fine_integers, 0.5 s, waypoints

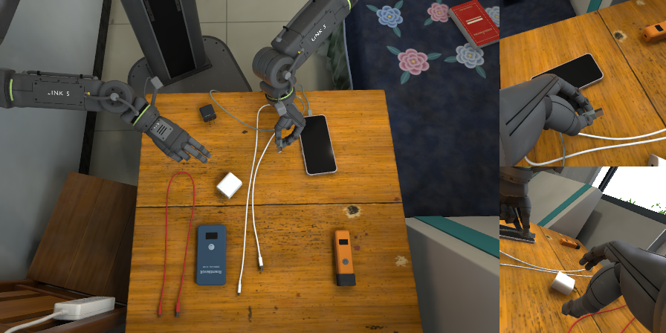R 482 -104 758, 33 35 -88, 84 31 44, 62, tips 12 2 105, 20 76 106, 6 76 105, -9 33 56, -18 33 49. L 536 91 724, 26 -53 -81, -31 -84 45, 1, tips 12 -32 103, 20 -46 105, 6 -46 105, -8 -36 47, -18 -35 42. Base. Camera 827 -133 1551, -30 15 -94, 44 90 0
48227,-10399,75812,16311,24734,7496,6214,1238,160,10453,1995,7640,10552,552,7629,10547,-858,3341,5574,-1824,3340,4950,53646,9078,72375,25522,-3176,4630,123,1181,-3183,10332,2000,-4559,10461,584,-4572,10462,-845,-3612,4685,-1837,-3539,4231,0,0,0

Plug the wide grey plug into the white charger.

54237,-8467,73922,15820,24110,1277,6162,1246,168,10455,1992,7643,10547,549,7646,10549,-866,3437,5451,-1797,3346,4896,40308,10551,72299,20904,378,3106,0,1796,-6882,7835,1488,-2572,9363,294,-2563,9154,-855,-3633,4682,-1780,-3447,4318,17,33,3
